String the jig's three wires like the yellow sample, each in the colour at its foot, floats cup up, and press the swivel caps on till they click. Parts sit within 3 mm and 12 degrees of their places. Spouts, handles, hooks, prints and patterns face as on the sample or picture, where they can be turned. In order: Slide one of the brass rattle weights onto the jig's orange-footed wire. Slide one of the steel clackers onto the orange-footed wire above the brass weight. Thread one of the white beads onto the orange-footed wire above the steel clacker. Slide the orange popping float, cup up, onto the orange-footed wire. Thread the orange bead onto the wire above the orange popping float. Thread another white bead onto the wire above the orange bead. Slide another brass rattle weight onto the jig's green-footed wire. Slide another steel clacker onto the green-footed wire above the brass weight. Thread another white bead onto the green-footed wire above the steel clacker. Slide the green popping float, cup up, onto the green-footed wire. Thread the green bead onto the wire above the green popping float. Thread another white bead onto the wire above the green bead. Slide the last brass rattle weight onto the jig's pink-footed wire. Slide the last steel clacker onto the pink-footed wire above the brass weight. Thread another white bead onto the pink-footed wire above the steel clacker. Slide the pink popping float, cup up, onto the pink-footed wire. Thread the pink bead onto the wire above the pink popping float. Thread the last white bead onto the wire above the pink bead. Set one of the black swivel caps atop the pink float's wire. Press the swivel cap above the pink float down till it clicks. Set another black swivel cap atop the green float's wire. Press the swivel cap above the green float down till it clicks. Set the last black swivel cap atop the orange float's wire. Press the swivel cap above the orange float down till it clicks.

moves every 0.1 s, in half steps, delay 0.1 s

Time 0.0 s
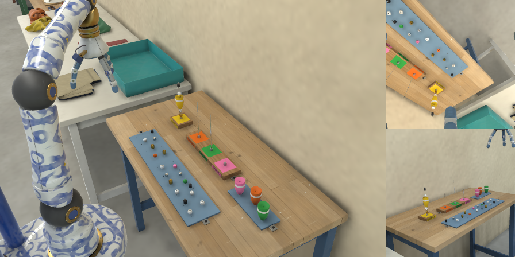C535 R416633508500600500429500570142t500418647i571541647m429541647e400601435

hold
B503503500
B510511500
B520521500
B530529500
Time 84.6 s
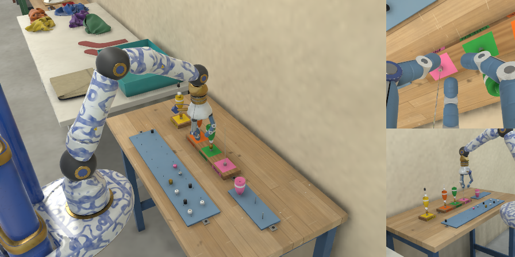C535 R491709533500600501551499586027t500478646i519511647m481511646e433611491

R454550421498530500500
R454550421498534500500
R452548421500536502500
R452548421500536502500
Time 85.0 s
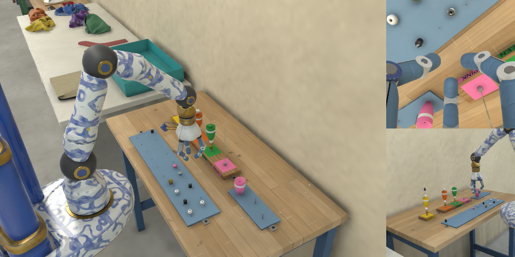C535 R481720516501600500570499572027t500478646i519511647m481511646e426607485

R454550423498532500500
R457546426498526500500
R465536441500520502500
R475526458500514502500
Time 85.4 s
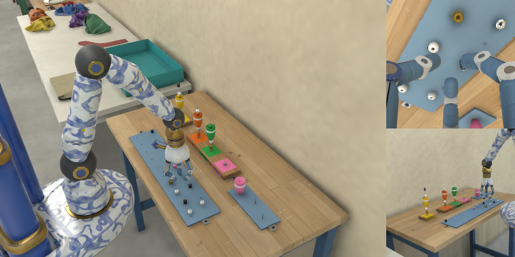C535 R471730499500600500584499554027t500478646i519511647m481511646e423605481

R487512478
hold
R500500500
hold
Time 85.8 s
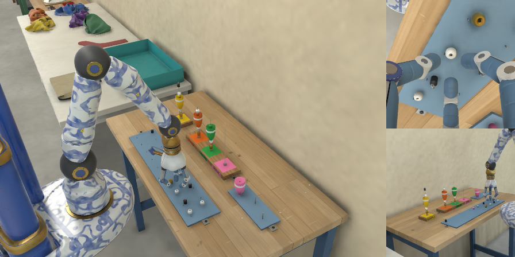C535 R469733495500600500586500551027t500478646i519511647m481511646e422605479

R500502500
R500518500
R500536502t500503500i498499500m502499500
R500542502t500505500i496498500m504498500
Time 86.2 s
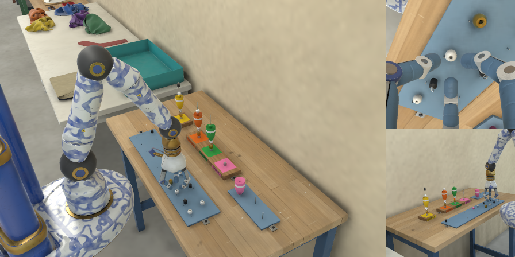C535 R469736495500600500586500551027t500478646i519511647m481511646e424605480

R500536500
R500524500t500505500i496497500m504497500
R500512500t500505500i496497500m504497500
Rt500505500i496497500m504497500
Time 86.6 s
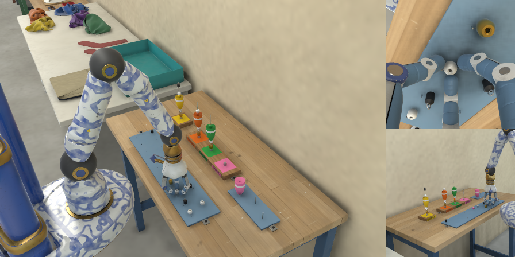C535 R469742496500600500586500551016t500485647i515508647m486509646e431608483

Rt500505500i496498500m504498500
Rt500502499i498499499m502499499
Rt500505497i492496496m507496496
R500498500t500509494i488493492m512493492
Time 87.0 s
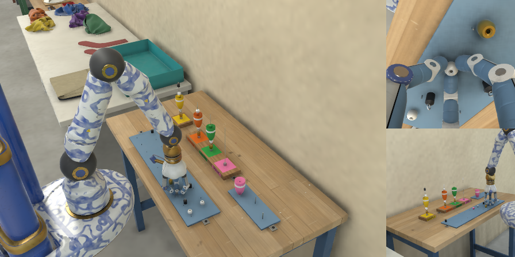C535 R469742496500600500586500551012t500487647i513507647m487508647e431608483

R500486500t500510495i486492492m514492492
R502468502
R507444509i488494493
R513424522
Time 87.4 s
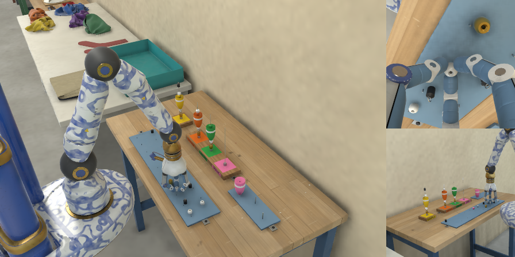C535 R469738496500600500586500551010t500488646i511506646m488507646e428607482

R525418542
R534422561
R541428572
R544432577
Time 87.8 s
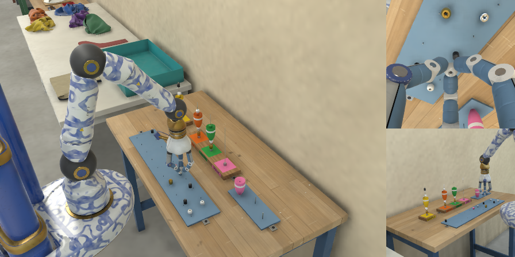C535 R474722504500600500586500551010t500488646i511506646m488507646e419604480

R544434577
R544432578
R544432578
R544434577
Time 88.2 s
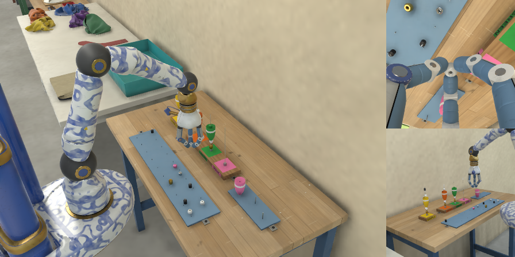C535 R484705523500600500586500551010t500488646i511506646m488507646e422605484

R546436579
R548440581
R551452585
R549466587
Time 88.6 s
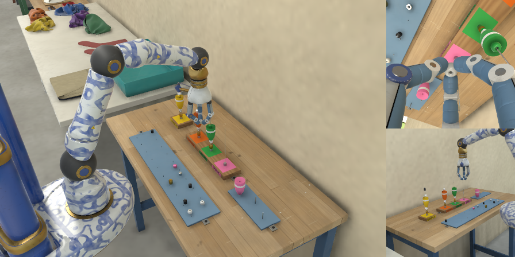C535 R495692540500600500586501551010t500488646i511506646m488507646e429610492

R541482572
R530494550
R515500526
R505500509
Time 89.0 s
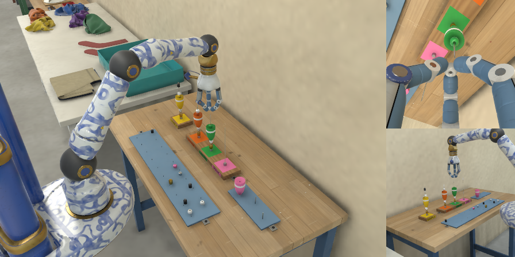C535 R502688553500600499586501551010t500488646i511506646m488507646e439618502

hold
hold
R500514500
R500526500
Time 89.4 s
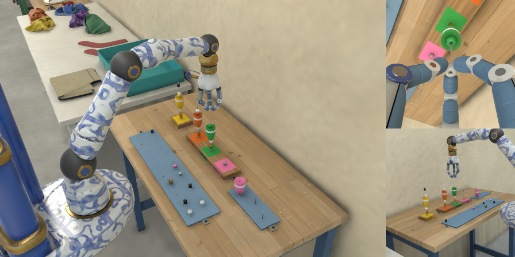C535 R503689553500600500586500551010t500488646i511506646m488507646e440619502

R500528500i488495494m513492492
R500524500
R500524500
R500528500
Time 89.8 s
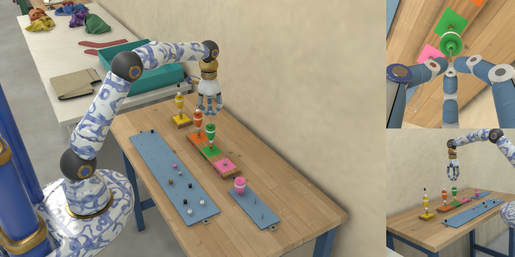C535 R503695554500600500586500551010t500488646i511507646m488507646e440620503

R500538500
R500546500t500507496i491496495m510494494
R500540500t500502499i497499499m504498499
R500530498t500499500i501500500m499500500
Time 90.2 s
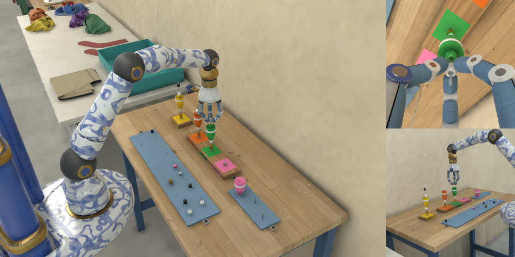C535 R503702554500600500586500551010t500488646i511507646m487507646e441621504

R500514498t500499500i501501500m499501500
R500504500t500498500i502501500m499501500
Rt500498500m498501500
Rt500494500i505503500m495503500
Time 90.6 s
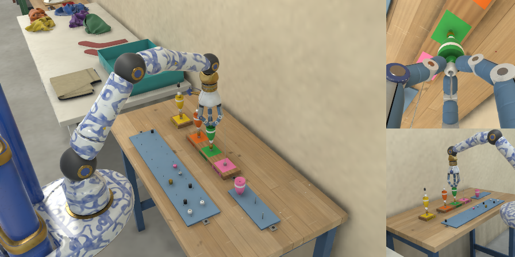C535 R503706553500600500586500551014t500486646i513508646m486508647e442622504

Rt500493500i505503500
Rm497502500
R498498500
R491488495i501501500
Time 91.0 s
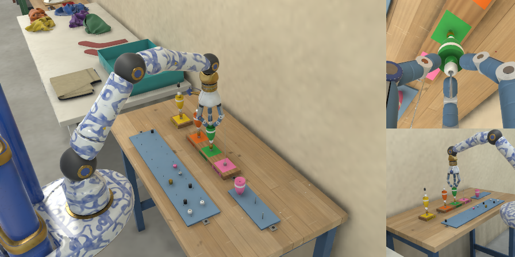C535 R503706553500600500586500551026t500479646i518510646m481510647e442622504

R480480487
R459486474
R442496462
R434512449500502500500
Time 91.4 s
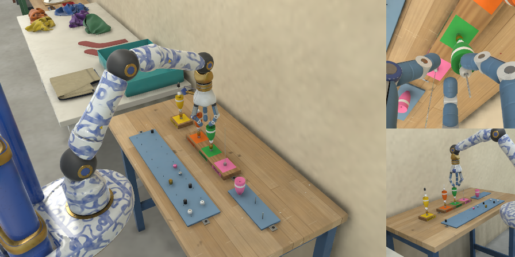C535 R496704549500600500586500551027t500478646i518511646m481511647e437617501

R437526441500504500500
R444540436500506502500
R448548435498510502500
R452552435498512502500
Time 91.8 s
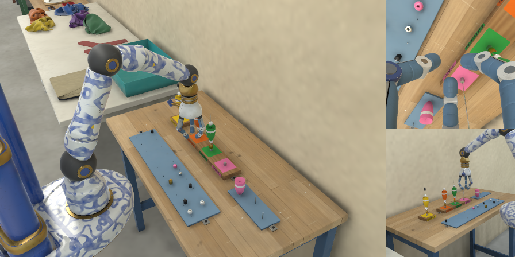C535 R483710537500600501588499548027t500478646i519511646m481511647e427609493

R452552435500512500500
R452552433500514500500
R452552433500514502500
R452552435500512502500
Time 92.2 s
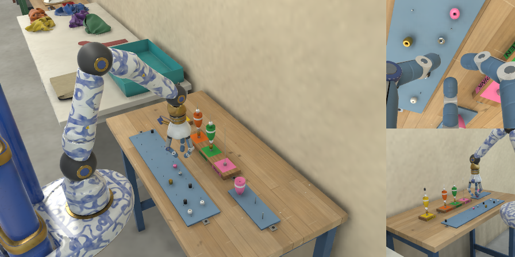C535 R472722522500600500592499539027t500478646i519511646m481511647e422606487

R454550437498510500500
R462538449498508500500
R476526465
R488514482
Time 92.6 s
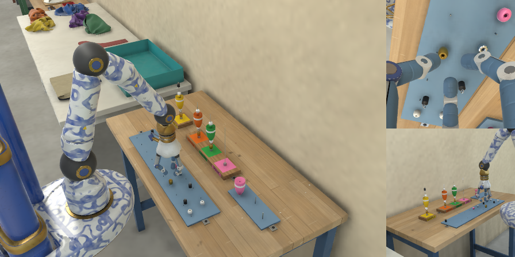C535 R463732510500600500595500532027t500478646i519511646m481511647e420605485

hold
hold
hold
R500518500500502500500
R500536500t500502500i498499500m502499500
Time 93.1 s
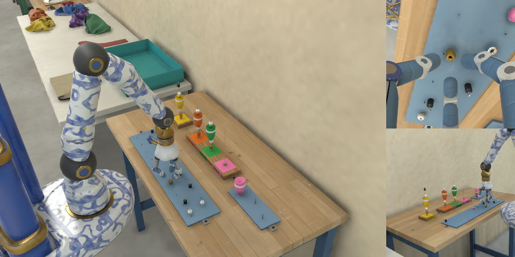C535 R462733509500600500595500532027t500478646i519511646m481511647e420605484

R500540500t500504500i497498500m504498500
R500534500t500504500i497498500m504498500
R500522500t500504500i496498500m504498500
R500510500t500504500i496498500m504498500
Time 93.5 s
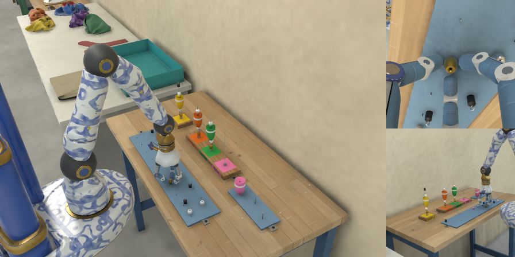C535 R462741509500600500595500531021t500482646i516510646m484509647e426608488

R500504500t500504500i496498500m504497500
Rt500504500i496497500m505497500
Rt500504500i496497500m505497500
Rt500502499i497498499m504498498
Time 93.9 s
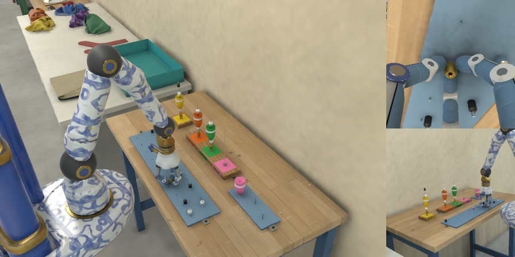C535 R462742509500600500595500531013t500486647i513508647m488507647e428608489

R500498500t500506496i492496495m509495494
R500486500t500510494i487493491m513492491
R502470500i487493492
R508446503
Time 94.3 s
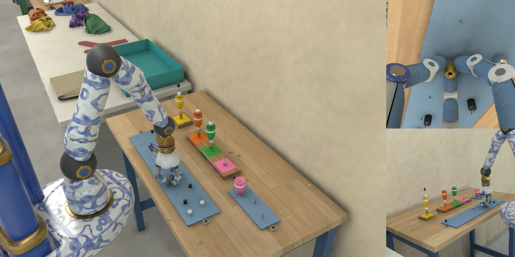C535 R462742509500600500595500531010t500486646i512507646m489506647e427608488

R517428506
R533422512
R552422519
R563426525
